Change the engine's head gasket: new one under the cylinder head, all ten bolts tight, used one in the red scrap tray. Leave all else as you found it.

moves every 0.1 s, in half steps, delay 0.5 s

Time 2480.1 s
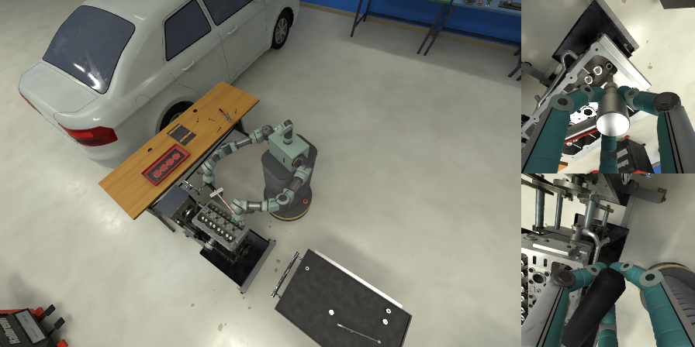C559 R361880451477597488574525563004t500490647i509505647m491505647e397853518 L427875372491599486564495424015t500521646i512495645m488494645e504820385

Rt499503499
Rt499503499
Rt499503499
R504494502t499503499 L504498502502500500500
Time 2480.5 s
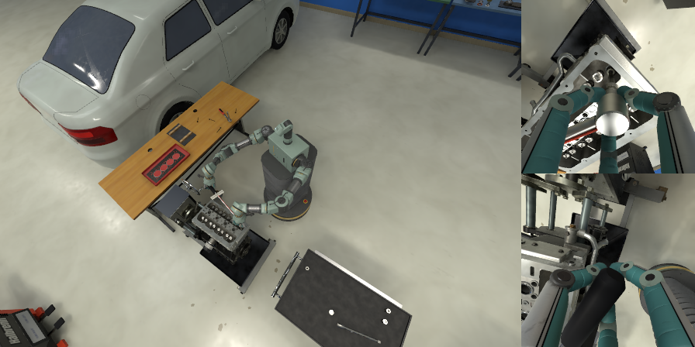C559 R360889450478597489574524563005t500490646i509505647m491505647e398859517 L426884371491599486564495424015t500521646i512495645m488494645e503826384

R504498502t499502499 L504502502
R504502502502500500500t499502499 L504506500
R502504502t499502498 L502506500
R502504500t499503498 L502506500
R502502500t499503499 L502504502
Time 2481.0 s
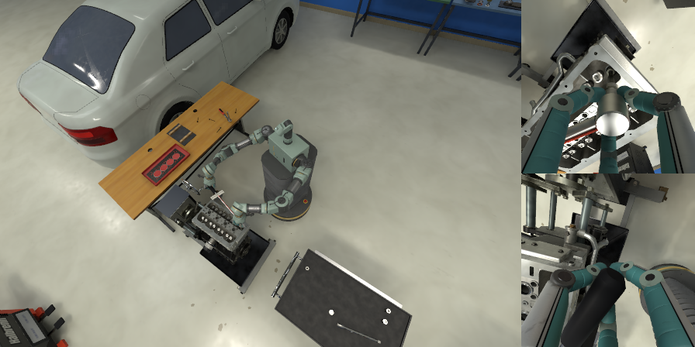C559 R360889450478597489574524563004t500490647i509505647m491505646e398859517 L426884371491599486564495424015t500521646i512495645m488494645e503826384

R502502502t499503499 L502504502
R504502502t499503499m501497499 L502504502
R504504502t499503499 L502504502
R502504502t499502499 L502506500
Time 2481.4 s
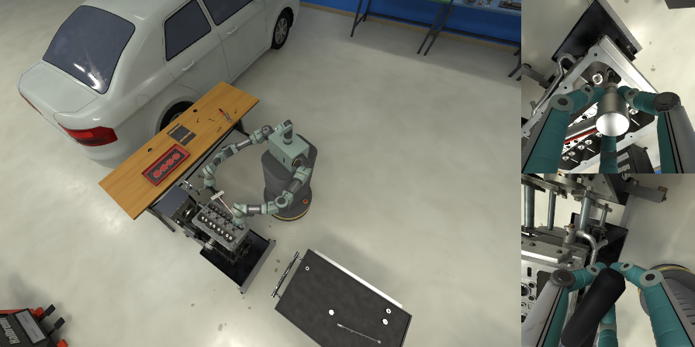C559 R360891449478597490573524564004t500490647i509505647m491505646e398859516 L426885371491599487564496424015t500521646i512495645m488494645e503827384

R502502502t499502499 L502504502
Rt499502499
Rt499502499
Rt499502499
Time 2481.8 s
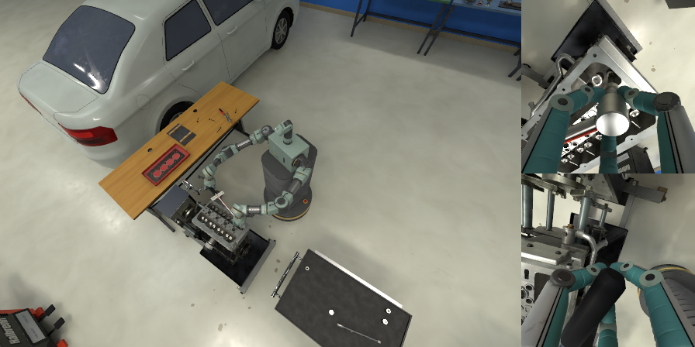C559 R360892449478597490573523564004t500490646i509505647m491505646e398861516 L426887371491599487564496424015t500521646i512495645m488494645e503829384

R504496502t499502499
Rt499502499
R515502510498506500500t499502499 L504498502498504500500
R530510521496510498500t499502499 L506498503496508502500
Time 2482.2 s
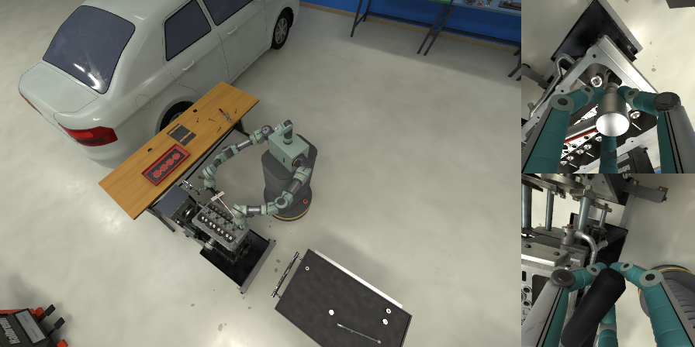C559 R359894449478597490573524564004t500490646i509505647m491505646e399861516 L426888370491599487564496424015t500521646i512495645m488494645e503829384

R548520535496516498500t499503499 L507498505494516503500t501465477i469523469m526524475
R561526542496520498500t499503499m501497500 L508498503492520503500
R571530547498524498500t499503499 L508498503494524501500
R581532548498528498500t499502499m500500501 L506498501494526501500
R592528551498528496500t499502499m499502501e493514553 L506498501496528498500
R602522550497530494500t499503499e493506549 L506498501496530496500
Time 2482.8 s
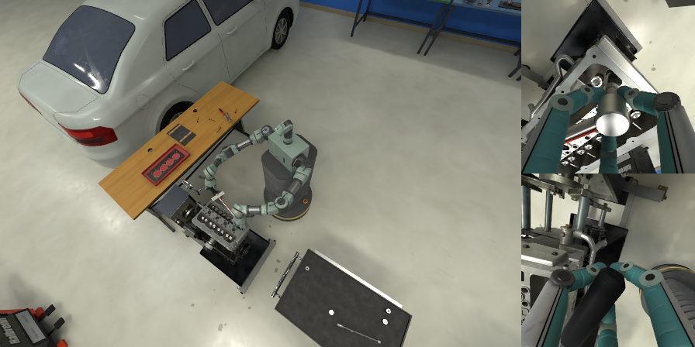C559 R361895450477597490575524562004t500490647i509505647m492505646e398863518 L426889371490599487563496422015t500521646i512495645m488494645e503829384

R607516547495530494500t499503499m499502500 L506498499496530496500
R611516543495532494500t499504499 L506498499496530496500
R615514538497532494500t499504498 L506498497498530496500
R616514534497532494500t499505498 L506498497497532494500
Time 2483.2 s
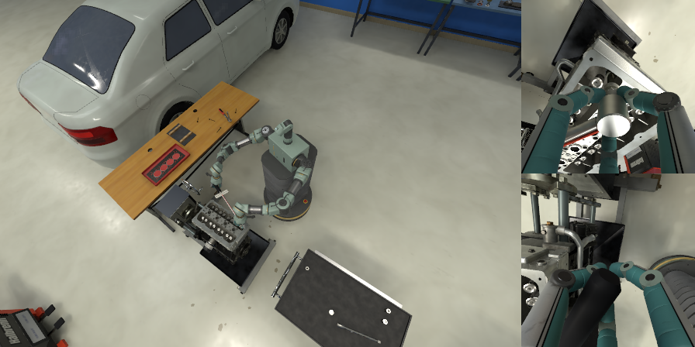C559 R372900457477597490583525551003t500490647i509505647m492503646e396866529 L427889371488598484552493415015t500521646i511495645m487495645e505830382

R620512528497532494500t499506498 L506498497497532494500
R621512522497532494500t499507498e498484478 L506498499496532496500
R624512515497530494500t499507497 L506498499496532496500
R626512511497530494500t499509497 L504498498496532496500t501465477i471525470m528522474
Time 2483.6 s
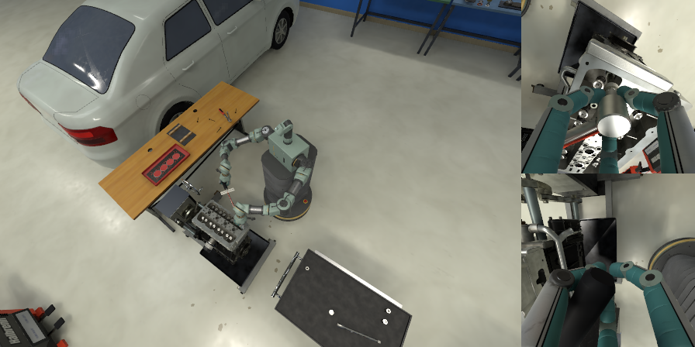C559 R389904465477597492591524534005t500488647i509505647m491505647e395866537 L427889371487598484536490407015t500521646i511495645m487495645e506831382

R629510505495532494500t499509496 L504496498496532496500
R631508500495532494500t499510496 L504496498498530496500
R632508494496532496500t499511496 L504496498498532496500
R631506488498530496500t499511496e527480393 L504498498498532496500
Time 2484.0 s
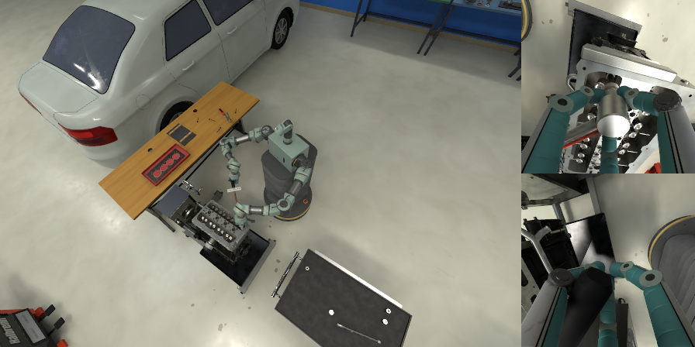C559 R409907471479598495597521513007t500486648i509505647m491505647e394860536 L427889371487598485515487402015t500521646i511494645m487495645e507833381

R621506485498528498500t499512496e533484392 L504498498496530496500
R607504483498524498500t499513495e532488404 L504498500496524498500
R585502485498520500500t499514495e534490418 L504498500498518498500
R569500487500514500500t499515494e527490435 L504498500498514498500
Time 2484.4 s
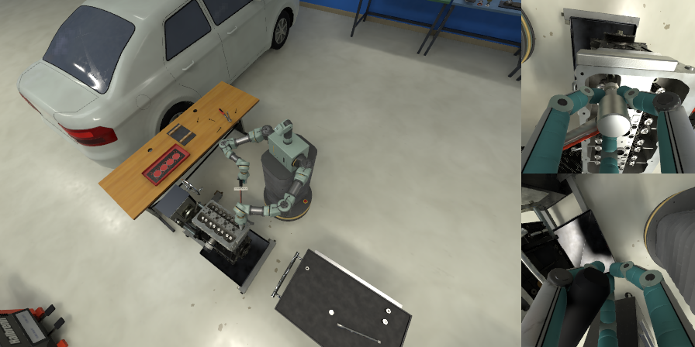C559 R429909472482598496598518495007t500486647i509505647m491505647e395856525 L428889371487598486496485401015t500521646i511494645m487495645e507834381

R551498491500510502500t499515494 L502496500500510500500
Rt499516494
Rt499516494
Rt499516493
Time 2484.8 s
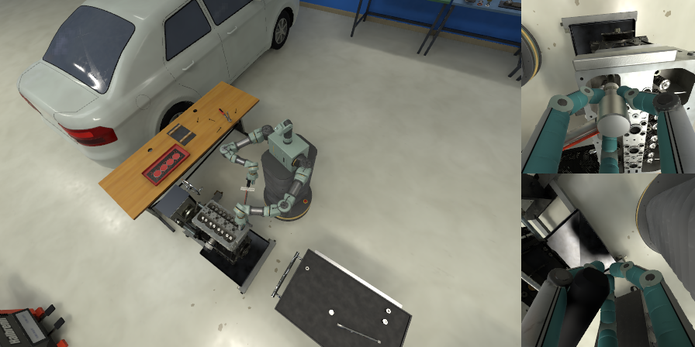C559 R444911470484599497597515480007t500486648i509505647m491505647e398854513 L428889371487598486481484403015t500521646i511494645m487495645e507835381

Rt499516493 Lt501465477i471526471m529521474
Rt499516493
R502496502502496504500t499516493 L502498500500496500500
R479494506503488506500t499516493 L500496500500488500500
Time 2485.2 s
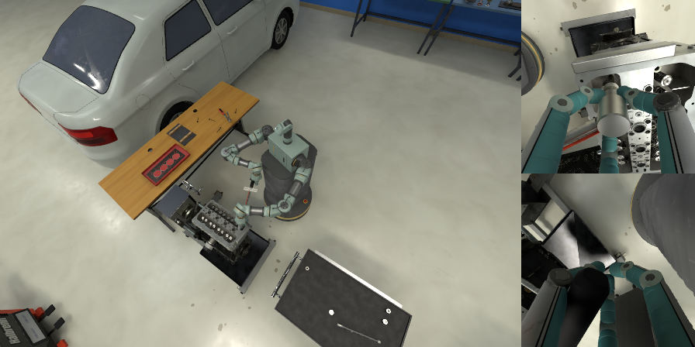C559 R451911468485599498595513473006t500487647i509505647m491505647e401853506 L428889371487598486475483405015t500521646i511494645m487495645e507835381

R457488513503482506500t499516494 L498496500500482500500
R447480514501480508500t499513495 L498494502500480500500
R457468513501484508500t499509496 L500488502500484500500
R477458508t499506496 L502482504
R494450505t499504497e498464500 L502474504500496500500
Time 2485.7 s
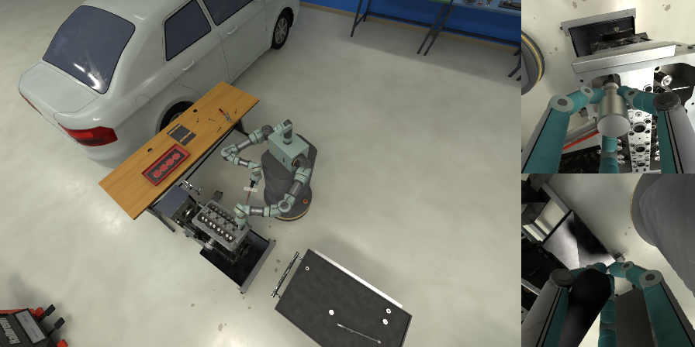C559 R450911469486599498596513475004t500490646i509505647m491505647e401853507 L428889371487598486476483404015t500521646i511494645m487495645e507835381

R504454504t499503498e500466496 L505468506
R494462505500498502500t499502498 L505468506500496500500
R475472507500492502500t499500498m501497499 L505478506500492502500
R452480507500488502500t499499499 L502486504500486502500
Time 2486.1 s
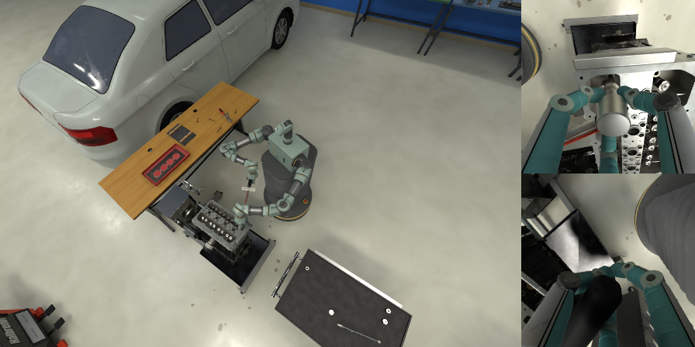C559 R442908471484599498598515485001t500498644i509507647m491507647e397853516 L427889371489598485486484402015t500521646i512495645m488494645e505834382

R439484508500482502500t499499500m501496499 L499492506500482502500
R426486508502480504500t499499500 L499492506500478502500
R416486505502478504500t499499500m501496499 L500494504500476504500
R408484502503476506500t499499500m501496499e489532564 L502494504503474506500
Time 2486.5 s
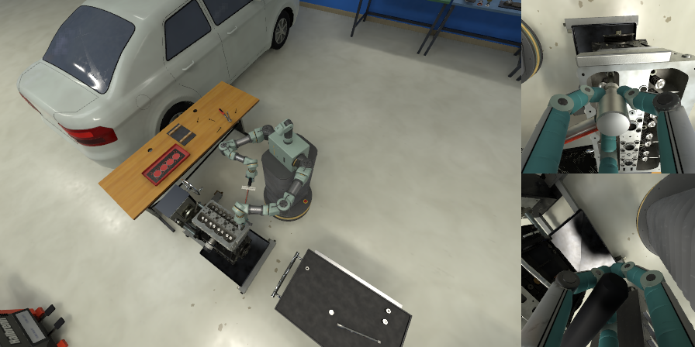C559 R441902472483598497598517486002t500496644i509507647m490507647e397847516 L428885371490598486487484402015t500521646i512495645m488494645e505831382

R399484496503472506500t499500500 L502494502503472506500e493492507
R391482491503468506500t499501500 L502494502503470506500
R380478484503466506500t499501500m500496499 L500492502503466506500
R375476477501466506500t499501500 L500492504503464506500
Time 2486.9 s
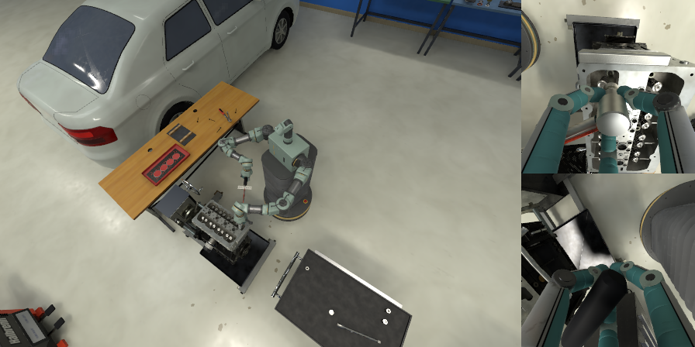C559 R430900473482598497598518497003t500492645i509506647m491506647e394847525 L427884371490598485498485401015t500521646i512495645m488494645e504830383

R374476471501464506500t499502499 L500494502503464506500
R379476462503464506500t499502499e510542479 L502494502503464506500
R383474456503464508500t499502499 L502496502505464506500
R395476453503466508500t499502499e513528448 L504494500504466504500
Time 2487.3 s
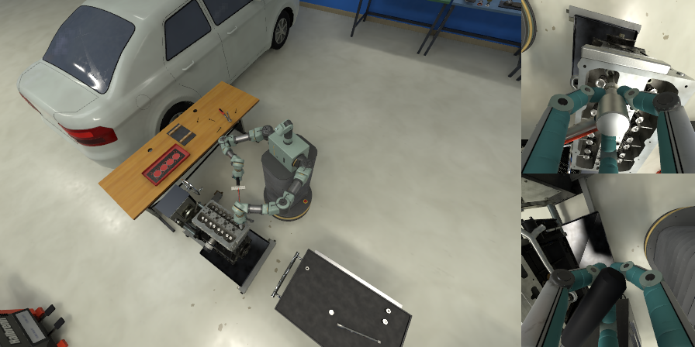C559 R409898471480598495596520517004t500490646i509505647m491506647e393854537 L427884371489598485518487402015t500521646i512495645m488494645e505828383

R409478453501470508500t499502499e511514449 L502494500502470504500
R432482461501476506500t499503499e509506453 L504494502500478504500
R451482471498484504500t499503499 L504494502500484502500
R468484479498488504500t499503499 L504492502500488502500
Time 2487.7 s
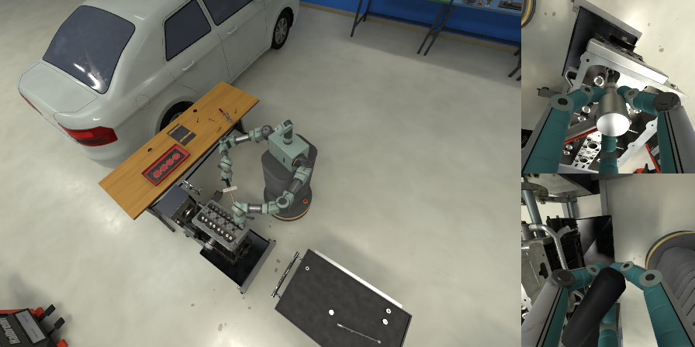C559 R389895467479598493591522535005t500489647i509505647m491505647e393858538 L427884371489598485536490407015t500521646i512495645m488494645e504827383

R476486482498492504500t499503499 L502492502500490502500
R485488488t499502499
Rt499502499
Rt499502499
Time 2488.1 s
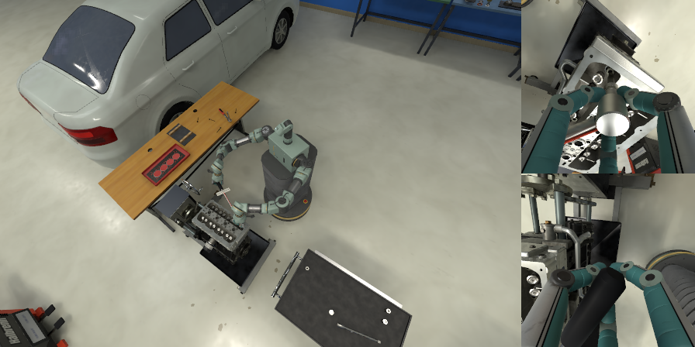C559 R373892459478597491583524551005t500490647i509505647m491505647e395861530 L427884371490598485552493415015t500521646i512495645m488494645e504826384

R504492502500500500500t499503499
Rt499503499m501496499
Rt499503499
R504494502t499503499m502496499
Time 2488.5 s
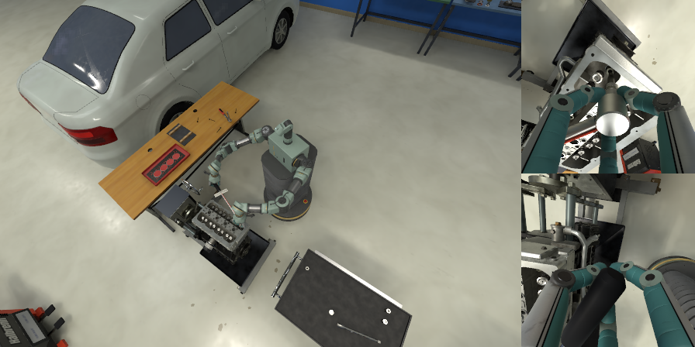C559 R368891456477597490580525555005t500490647i509505647m491505647e396862526 L426884371489598485556494418015t500521646i512495645m488494645e504826384

R504496502t499503499 L502498502502500498500
R504498502502500498500t499503499 L502502502504500498500
R502502500t499503498 L502506500
R502504500t499503498 L502506500502500498500
R502504500t499503498 L502506500
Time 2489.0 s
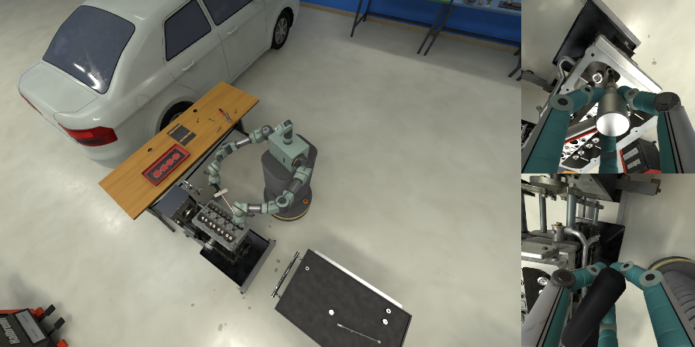C559 R368891456477597490580525555005t500490647i509505647m491505647e396861525 L427884371489598485556494418015t500521646i512495645m488494645e504826384

R502502502t499502499 L502504502
R502502502t499502499m501495498 L504504502
R502502502t499502499 L504504502
R502504500t499503499 L504506502
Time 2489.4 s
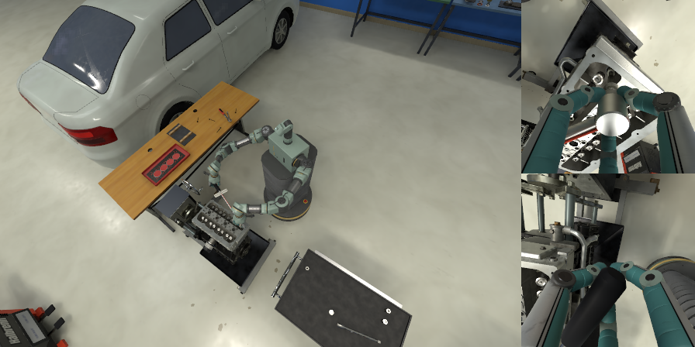C559 R368892456478597491580524555005t500490647i509505647m491506647e396861525 L426885371491599487556494418015t500521646i512495645m488494645e503826384

R502506500t499503499 L502508500
Rt499503499
Rt499503498m501496499 L502500502
Rt499503498
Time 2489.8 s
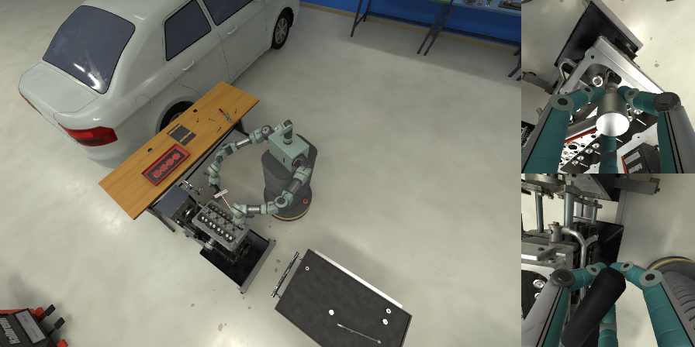C559 R368894455478597491580523555004t500490647i509505647m491505647e396863525 L426887371491599487556494418015t500521646i512495645m488494645e503828384

Rt499503498
Rt499503499
R504496502t499503499
R515502508500504498500t499503499m500497500 L504498502498504502500
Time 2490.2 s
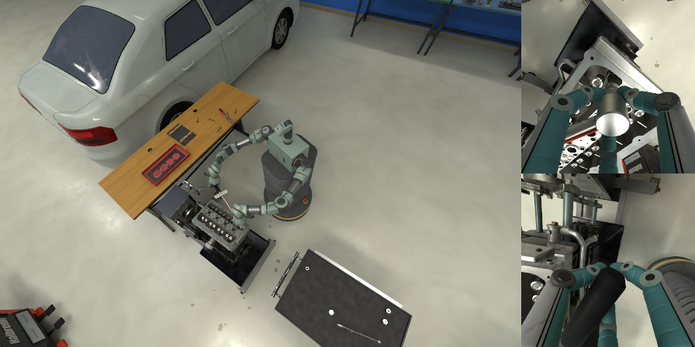C559 R368895455478597491580524555004t500490647i509505647m492505646e397864524 L426889371491599487556494418015t500521646i512495645m488494645e503829384

R532512519498510498500t499503499 L506498501496510502500t501465477i469524470m527523474
R551520529498516498500t499503499 L506498503494516503500
R566528535496520498500t499504499 L508500503494520503500
R581530540496524498500t499507497m500502500 L508500501494524501500
R593532545496526496500t499511496e497514545 L508498501494526501500
R605528545496528496500t499515494m500503500e498508536 L508498499494528499500
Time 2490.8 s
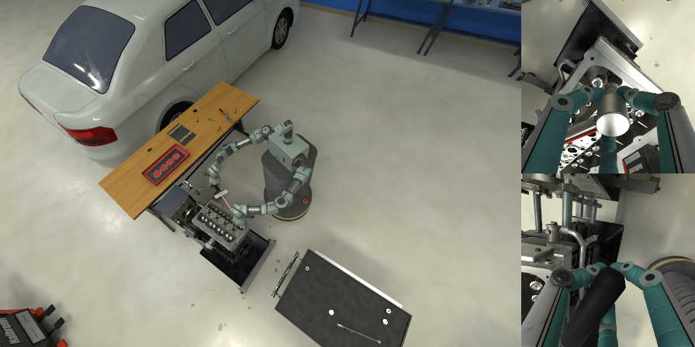C559 R369896456478597491581523554004t500490647i509505647m492504646e397864524 L426889371491599487555494417015t500521646i512495645m488494645e503829384

R615524544496528496500t499519493e497502530 L506498499496530498500
R621520540496528496500t499521492e496492521 L506498499496530496500
R624518535496528496500t499521492e497488506 L506498499496530496500
R626518531496528496500t499523491e497484494 L506498499496530496500
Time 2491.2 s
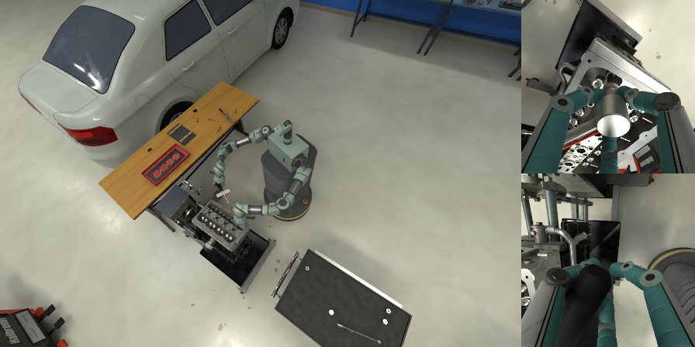C559 R377900461477597492587524543011t500479650i509505647m492503646e395865531 L427889371488598485545492411015t500521646i511494645m487495645e505829382

R629516527496528496500t499524491e498486484 L506498499498530496500t501465477i471526470m529520474
R627514521498526496500t499524490e499486472 L506498499498528496500
R626514517498526496500t499524490 L506498499498528496500
R620512512498524496500t499523490 L504498500498526498500
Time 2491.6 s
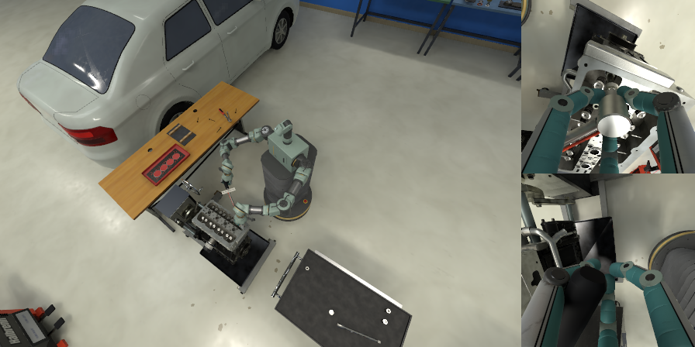C559 R393904467478597494593523528010t500481649i509505647m492505646e395864537 L427889371487598485530489405015t500521646i511494645m487495645e507830381

R615512508498522498500t498524489 L504498500498524498500
R609510505498518498500t498524489 L504498500498522498500
R605508503500518500500t498523489 L504498500498520498500
R600506500500516500500t498522490 L504498500498520498500i472527470
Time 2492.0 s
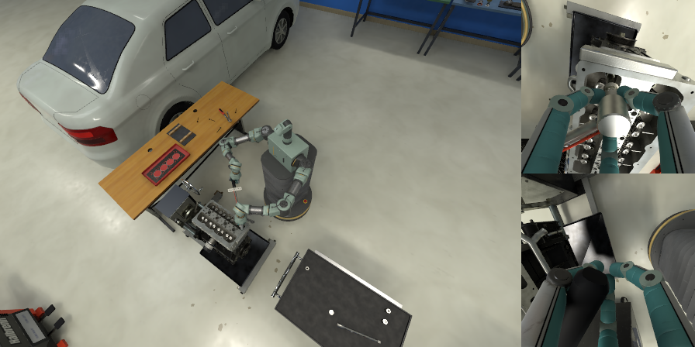C559 R409907471480598496597520511007t500485648i509505647m492505646e394861537 L427889371488598485513487402015t500521646i511494645m487495645e507831381

R596506498502516500500t498522490 L504498500498518498500
R592506496500514500500t498522490e517490432 L504498500498518500500
R588504495502514502500t498522490e521494427 L504498500498516500500
R586504493502512504500t498522490e521494427 L504498500500516500500m530519475
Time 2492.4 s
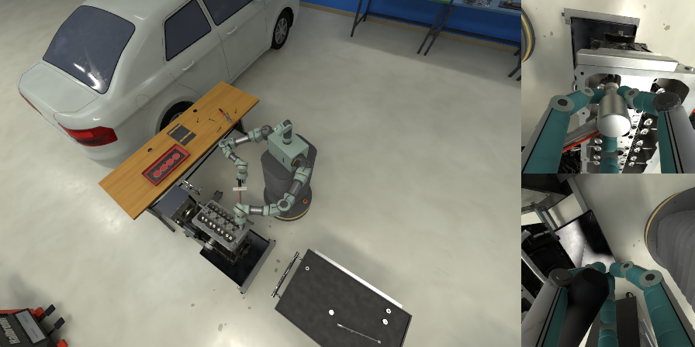C559 R423908472482598496598517497005t500488647i509505647m492505646e394858531 L427889371488598485500485401015t500521646i511494645m487496645e507832381

R584502493502512504500t498522490e521486427 L504498500500514498500
R580502492502510504500t498522490e525486427 L504498500500514500500
R575502490502510504500t498522490e523486431 L504498500498514500500
R571502491502508504500t498522490 L504498500498512500500
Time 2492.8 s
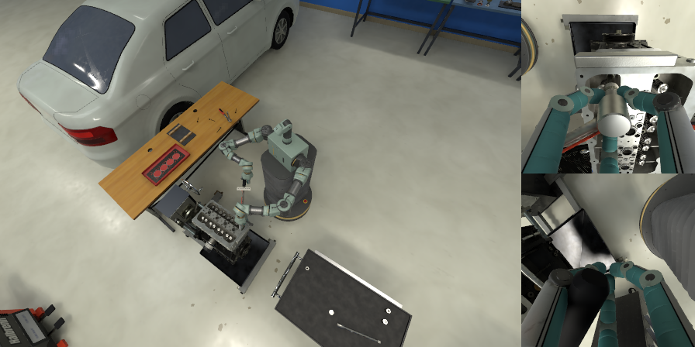C559 R434910471485599496598514486005t500488647i509505647m492505646e396856522 L428889371487598485489484402015t500521646i511494645m487496645e508833381

R504496500500500502500t498522490 L508494499500498500500
Rt498522490 Li473528470m530518474
R490496503502496504500t498522490
Rt498518491
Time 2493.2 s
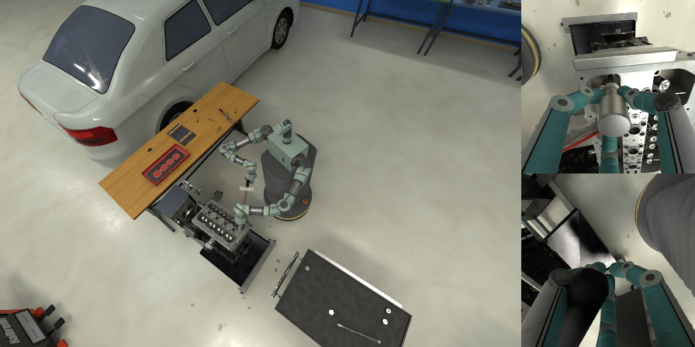C559 R442910470486599497597513479005t500488647i509505647m492505646e398855515 L428889371487598486482484403015t500521646i511494645m487495645e508834381

R524496498t498515492
Rt498514493
R514494501503496508500t499513493 L508496499500500502500
R493490507505484512500t499512494 L504496500500492502500
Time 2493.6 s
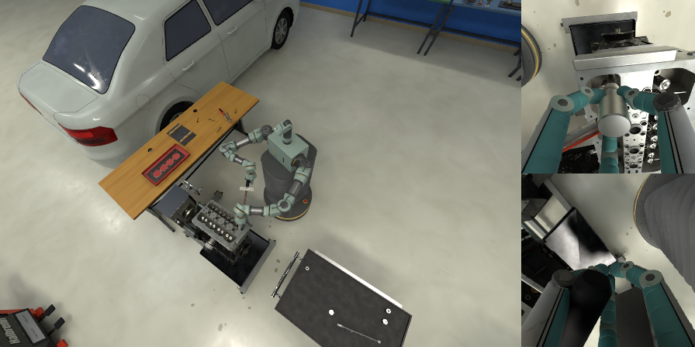C559 R440910470489599496597510479001t500494645i509506647m492506646e397856519 L428889371488598486483484403015t500521646i510494645m487495645e507833381

R467486511508476515500t499511494e494496519 L500496502502484504500
R449478513508472515500t499510495 L500494502502478502500
R445470512505476514500t499509495 L500492502502480502500
R463458508t499507496 L502486504500486500500
R485454508t499505497m500498500 L504478504
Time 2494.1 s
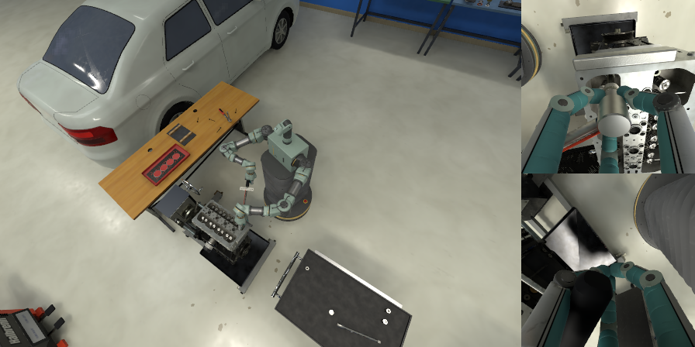C559 R440910470488599496597511479001t500495645i509506647m492506646e397856519 L428889371488598486483484403015t500521646i510494645m487495645e507833381

R501454506t499503498 L504470504
R505460506t499502499m500497500 L506468503
R502468504t499500499m500496499 L504476504
R500480504500500500500t499499499 L502482504
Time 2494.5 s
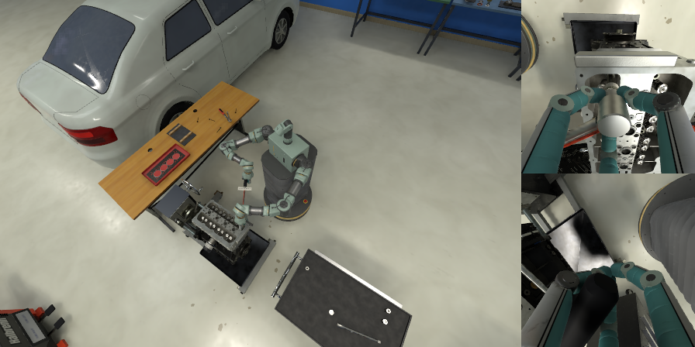C559 R432908472483599497598516494001t500497644i509507647m491507647e395856525 L427889371488598486494485401015t500521646i511495645m488494645e506833382

Rt499499500m501495499
Rt499499500
Rt499499500
Rt499499500m501496499
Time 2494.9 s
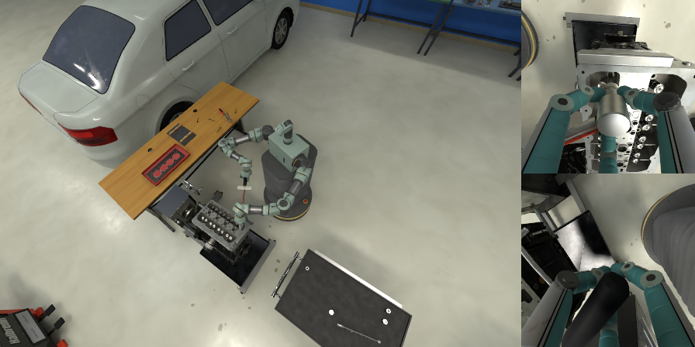C559 R430901473481598497598519497002t500496644i509507647m491508647e394848526 L428885371489598486497485401015t500521646i512495645m488494645e505830382

Rt499499500m501496499
Rt499500500
Rt499500500
Rt499501500
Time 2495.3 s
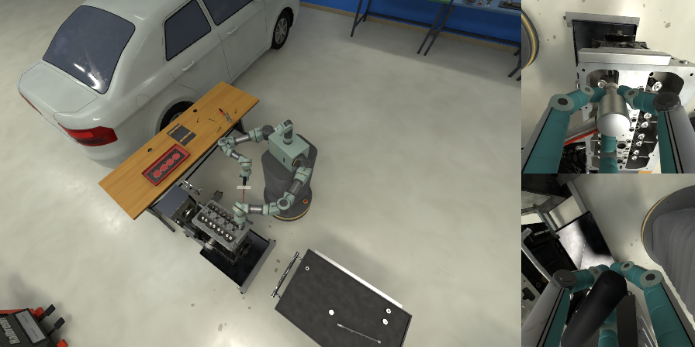C559 R429899473481598497598519497003t500493645i509506647m490506647e394847526 L427884371489598486497485401015t500521646i512495645m488494645e505830382

Rt499501500
Rt499502500m502497499
Rt499502500
Rt499502499m502497498
R504494502498500498500t499502499 L504494502500498498500
R506496501498502496500t499502499
Rt499502499m501497499 L502492502498498498500m529521474
R504496502t499502499
Rt499503499
Rt499503499 L502494502500500500500
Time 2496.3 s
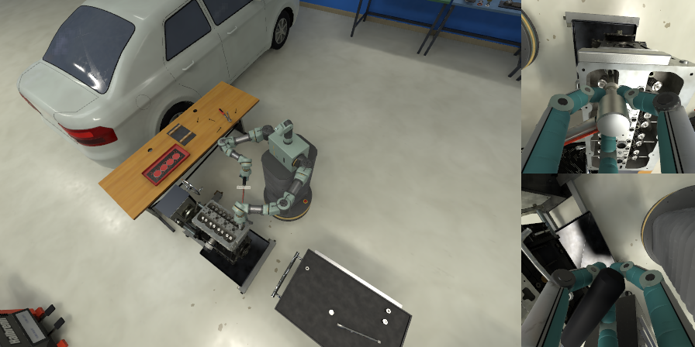C559 R429899473481598497598519497005t500489647i509505647m491505647e394847526 L427884371489598486497485401015t500521646i512495645m488494645e505830382

Rt499503499
Rt499503499
R502494502t499502498
Rt499502498 L504496504
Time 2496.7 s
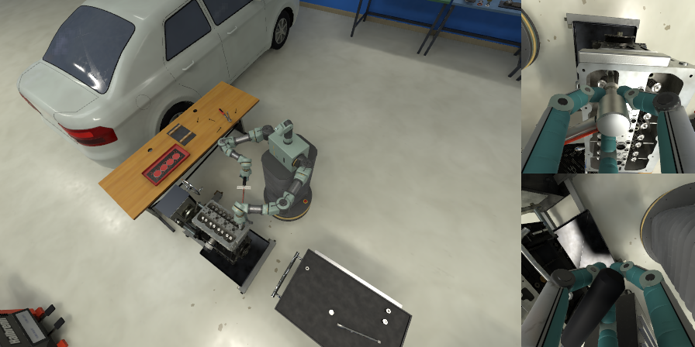C559 R430900473482598497598518496005t500489647i509505647m491505646e394847526 L427884371490598485498485401015t500521646i512495645m488494645e505829383

R500500504500500502500t499502499m500497500 L502502504
R500504504t499502499 L502506504i471526471m528521474
R500508502t499503499 L500508504
R502506500t499503499m501497499 L500506502
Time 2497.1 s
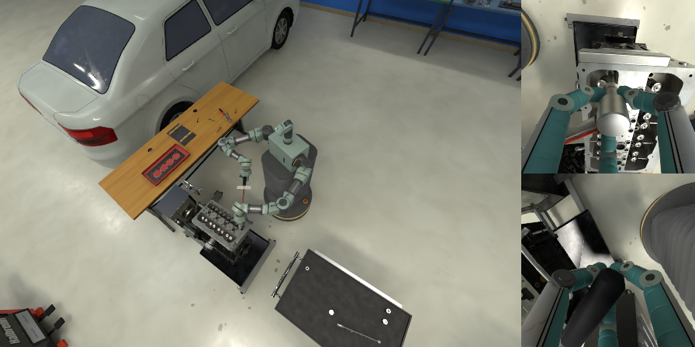C559 R430900473482598497598518496004t500490647i509505647m491505646e394847526 L427884371490598486498485401015t500521646i512495645m488494645e504829383

R502504500t499503499 L500504502
R502504500t499503499 L502504502
R502504500t499502499 L502504502
R500506500t499502499e502524502 L502506502
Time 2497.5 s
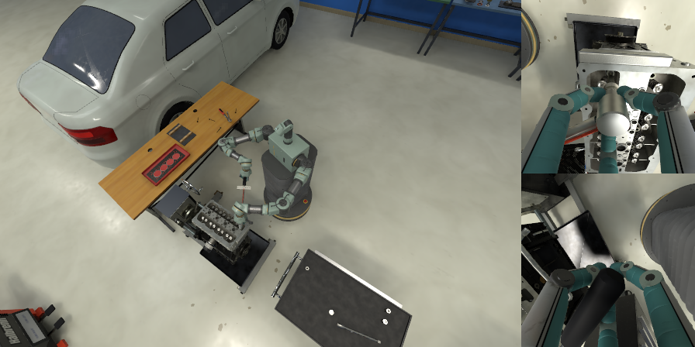C559 R430900473482598497598518496005t500490647i509505647m491505647e394848526 L427885371490598486498485401015t500521646i512495645m488494645e504830383

R500508500t499502499 L502510500
R500508500t499502499 L500512498
Rt499502499 L500512498500500500500
Rt499502499 L502512498
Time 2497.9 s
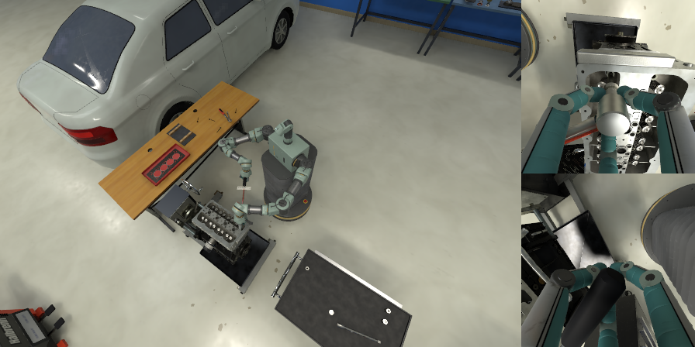C559 R429903473482598497598518496004t500490647i509505647m491505647e394850526 L427887371490598485498485401015t500521646i512495645m488494645e504831383

Rt499503499
R502496498t499503499m500496499
Rt499503499 Li470525470m527522474
R502494498t499502498
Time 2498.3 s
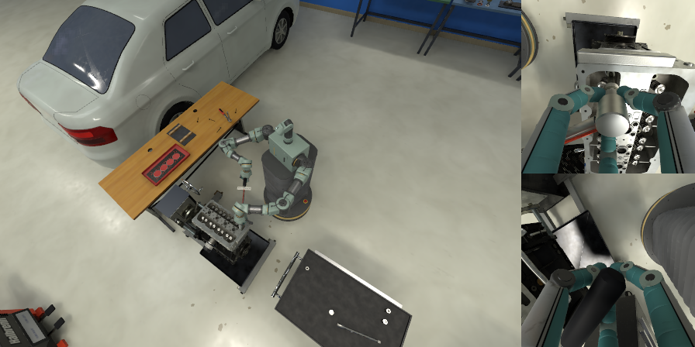C559 R429904473481598497598518496004t500490647i509505647m491505647e394853526 L427887371489598485498485401015t500521645i512495645m489494645e504832383

R500488500t499502498 L502506498
R500484500t499502498 L502500498
R502486498t499503499 L504500496
Rt499503499m500497499
R506494501t499503499 L508502499
Rt499503499
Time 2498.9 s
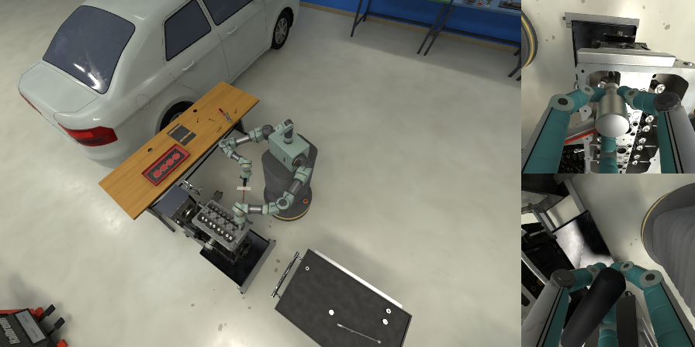C559 R429904473482598497598518496004t500490646i509505647m491505646e394853526 L427887371489598485498484401015t500521645i512495645m488494645e504832383

R506496503t499503499 L506502501
R502496504t499502499 L504502504
R500496504t499502499 L500502504
R496494504t499502499
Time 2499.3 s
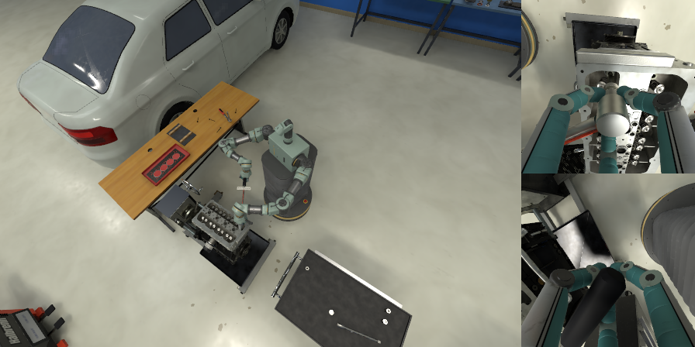C559 R429903473482598497598518496004t500490646i509505647m492505646e394852526 L427887371490598485498485401015t500521645i512495645m488494645e504831383

R498494502t499502499 L498500502
R498494500t499502499 L498500500
R502494498t499502500 L500500496
R504494496t499503500 L504502496
